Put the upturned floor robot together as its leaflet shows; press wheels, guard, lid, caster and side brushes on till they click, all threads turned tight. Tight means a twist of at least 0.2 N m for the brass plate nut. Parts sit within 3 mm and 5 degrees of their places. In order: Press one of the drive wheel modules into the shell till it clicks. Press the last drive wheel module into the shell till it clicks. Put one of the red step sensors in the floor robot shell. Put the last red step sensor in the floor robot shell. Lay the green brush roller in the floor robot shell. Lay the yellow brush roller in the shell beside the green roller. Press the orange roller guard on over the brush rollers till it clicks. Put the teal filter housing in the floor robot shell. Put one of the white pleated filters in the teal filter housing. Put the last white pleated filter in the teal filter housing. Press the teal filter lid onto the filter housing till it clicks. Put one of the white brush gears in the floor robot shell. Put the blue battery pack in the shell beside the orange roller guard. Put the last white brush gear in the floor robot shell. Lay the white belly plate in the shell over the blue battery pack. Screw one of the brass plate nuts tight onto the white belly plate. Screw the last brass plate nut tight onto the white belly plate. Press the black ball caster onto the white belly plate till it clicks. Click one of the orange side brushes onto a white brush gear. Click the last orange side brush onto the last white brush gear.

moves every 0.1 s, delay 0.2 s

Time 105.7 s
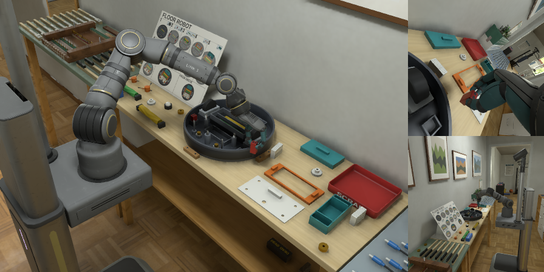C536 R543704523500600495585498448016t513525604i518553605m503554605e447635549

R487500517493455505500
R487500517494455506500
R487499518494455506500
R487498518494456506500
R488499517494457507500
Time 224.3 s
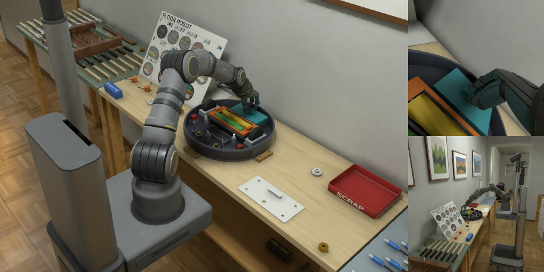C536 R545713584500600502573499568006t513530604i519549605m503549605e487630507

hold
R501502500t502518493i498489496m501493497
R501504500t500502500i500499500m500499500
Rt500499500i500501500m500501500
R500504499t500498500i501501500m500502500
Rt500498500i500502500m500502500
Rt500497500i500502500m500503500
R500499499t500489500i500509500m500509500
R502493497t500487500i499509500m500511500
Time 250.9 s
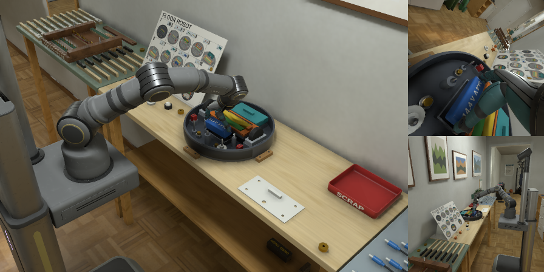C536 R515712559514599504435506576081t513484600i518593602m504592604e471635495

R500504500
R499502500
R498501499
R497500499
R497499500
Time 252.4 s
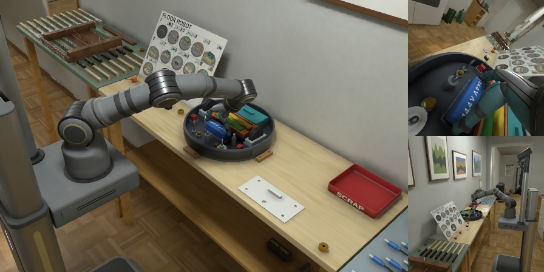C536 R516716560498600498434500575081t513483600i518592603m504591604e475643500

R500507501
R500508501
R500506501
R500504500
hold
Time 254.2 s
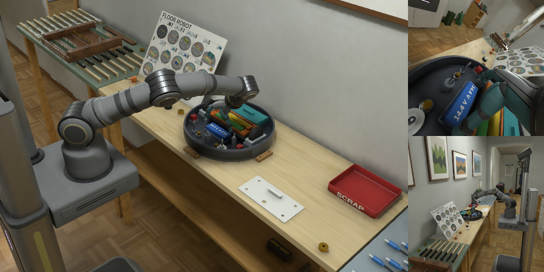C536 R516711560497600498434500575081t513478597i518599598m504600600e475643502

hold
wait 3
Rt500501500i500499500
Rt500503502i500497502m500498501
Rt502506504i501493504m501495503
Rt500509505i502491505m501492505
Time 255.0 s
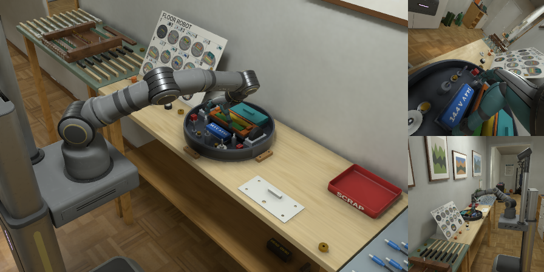C536 R516708560497600498434500575081t513479597i518599598m504600599e474641502

Rt501508505i502492505m501491505
Rt499506503
hold
hold
hold
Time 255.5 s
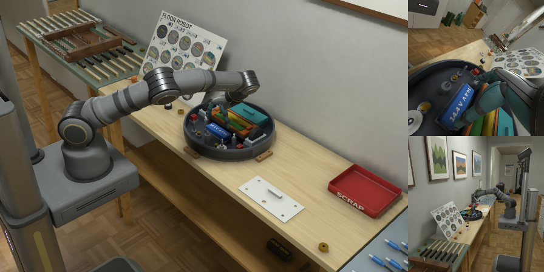C536 R516708560497600498434500575081t513489603i520590604m505590605e474641502

R498496502500501500500t500505501i500491501m500494500
R494492506500504500500t500511501i500486501m500489500
R483490516500511500500t500513501i500486501m500488500
R471491527500518499500t500513500i500489500m500488500
R457494540500527499500t500511500i500489500m500488500
R446497548500533499500t500512500i500489500m500488500
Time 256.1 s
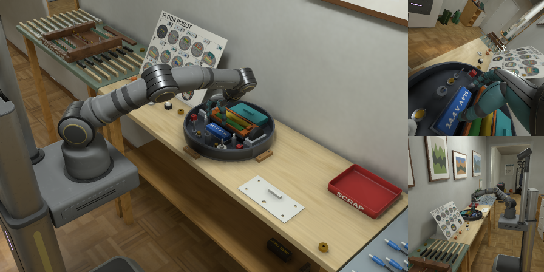C536 R513706563497600498439500579064t513501605i520575606m505579605e473639501

R440499554500537499500t500513500i500489500m500488500
R437499556500539499500t500511500i500495500m500490500
R437500557500540498500t500503500i500495500m500495500
R438500556500540498500t500503500m500496500
R442500553500537498500i500496499
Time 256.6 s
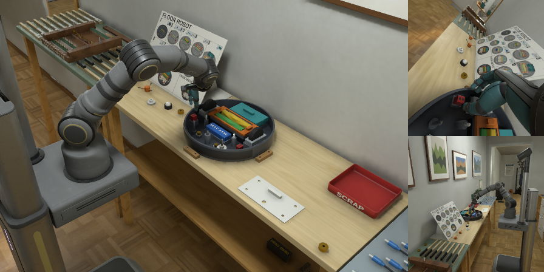C536 R492705582497600498479501598032t513517605i520561606m505562605e461623502

R447499549501534499500t500508499i499495499m500496499
R451498545501531499500t500501500i500501500m501500500e448487541
R455498541502528499500i500502500e447492539
R458497540502526499500e446497538
R459498539502526499500i500501500e444503538
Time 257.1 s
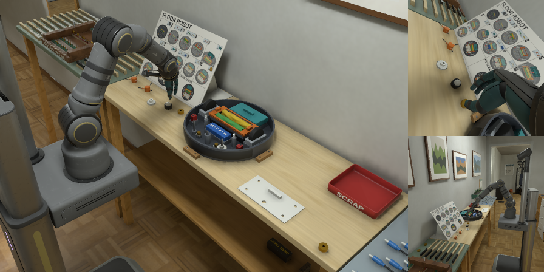C536 R471706602498600498527503596024t513521604i520557605m505558605e442613517

R456501542501528499500e439510540
R455505543501529498500e438518541
R463512536501524497500e447521537
R475517525501517497500e460521530
R487518513
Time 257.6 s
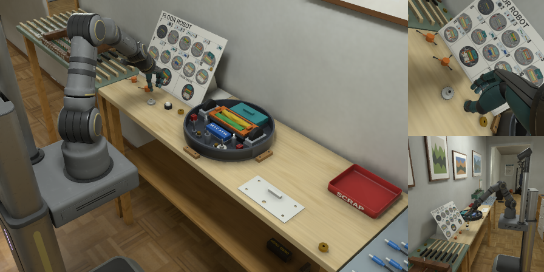C536 R453707617498600499560502580028t513519605i520559605m506559605e421614533

R495514505
R499508502
hold
hold
hold
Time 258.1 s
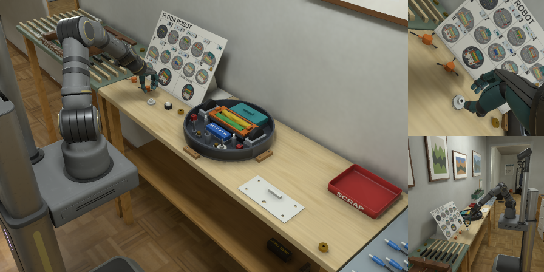C536 R448712622500600500568500573028t513519605i520559605m506559605e411620541

R501500499
hold
hold
hold
hold
R502500498
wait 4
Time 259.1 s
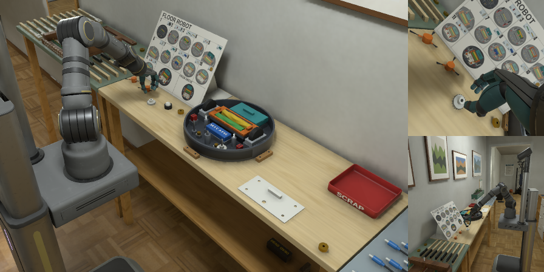C536 R449713622500600500568500573028t513519605i520559605m506559605e410620541

R501503500
R502509499
R502518499
R503526499
R502527499
R502524499
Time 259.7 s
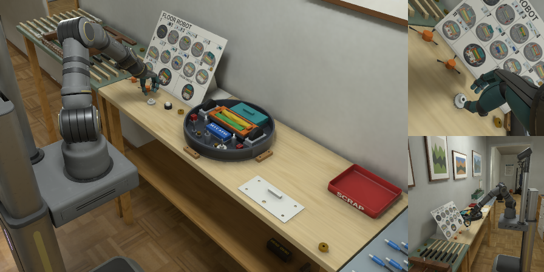C536 R449716622500600500568500573028t513519605i520559605m506559605e410621542

R501517499
R501510499
hold
hold
hold
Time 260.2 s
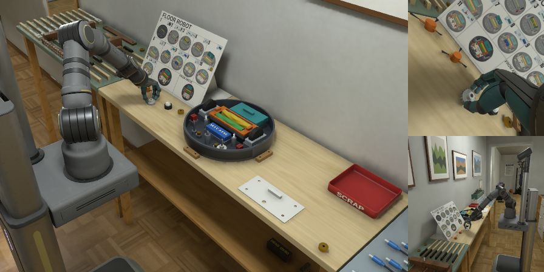C536 R449724622500600500568500573028t513519605i520559605m506559605e409626546

hold
R501500500t500506500i500496500m500495500
R501501500
Ri500495500m500495500
Rt500505500i500495500m500495500
Rt500505500i500495500m500495500
Rt500505500i500495500m500495500
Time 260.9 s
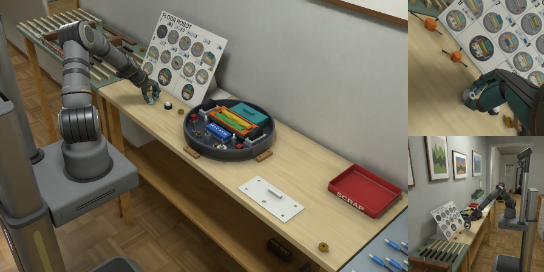C536 R449725622500600500568500573018t513525605i520556605m506555605e408626547

Rt500500499i500495500m500495500
Ri500495500m499500500
Rt500504499i500499500m499499499
Rt500510498i499499499m499498499
Rt501514497i499498499m500495498
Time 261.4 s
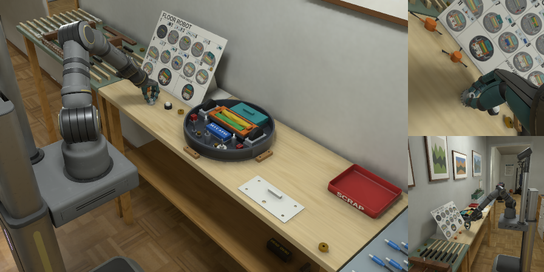C536 R449724622500600500568500573011t513526605i520549606m506550606e408626547

Rt501510498m500496499
R501499500t501508498
R501495499t501507498i499496498m500495498
R501488499
R501474499
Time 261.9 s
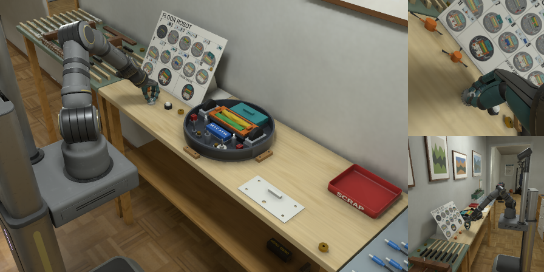C536 R449724622500600500568500573008t513529605i520550606m505550606e408626547

R502460497
R510449488500497500500
R519446476500493500500
R531456461500487501500
R540470449500483501500t500509497
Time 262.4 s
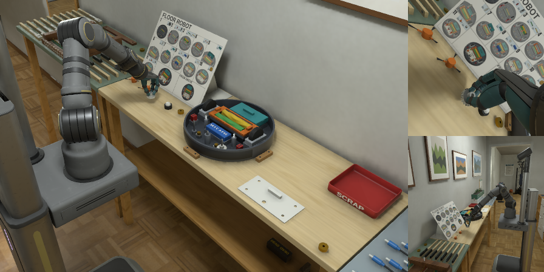C536 R450714621500600500568500574008t513529605i520550605m505550605e411621541

R543484445500481500500t500510497i499496499m500495498
R542492447500482500500t501511496i499495498m500494497e537485455
R540497450500483499500e533491460
R538498452500483500500e529495463
R538499452500483499500i499495499e527497465
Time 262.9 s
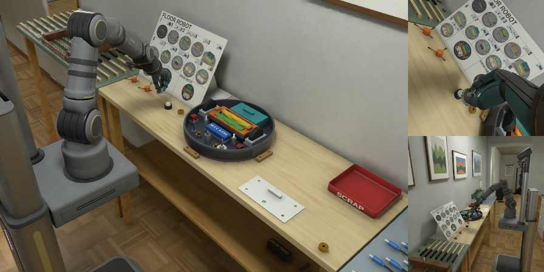C536 R463703604499600500551500586008t513529605i520550605m506550605e426610522

R541499449500482499500e525499465
R545499444500480500500e525501466
R547500441501480500500e524504469
R548500441501480500500
R541503449501483500500
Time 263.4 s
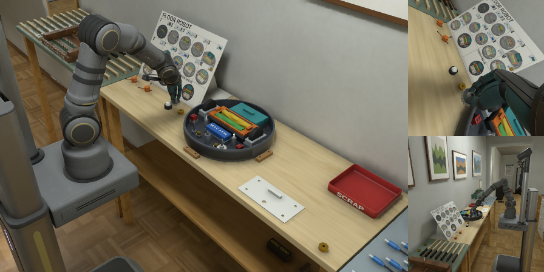C536 R478703584500600499530501595008t514529604i520550605m506549605e436608509

R531507461500486500500
R520509475500491500500
R511509486
R505506494
hold
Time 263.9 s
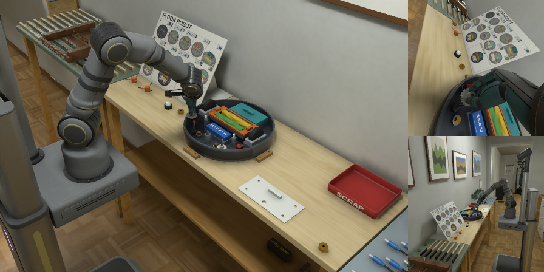C536 R493704566500600500509500600008t514529604i520550605m506550605e445611501

hold
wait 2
Rt500510497
R500500500
R500500501
hold
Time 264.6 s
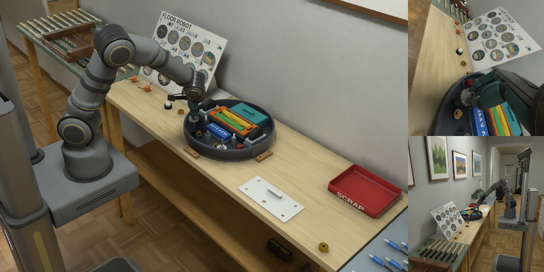C536 R494706565500600500507500600008t513529604i520550605m506550605e446612500

hold
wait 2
R500501500
R500503499
R500505499500500499500
R501506499
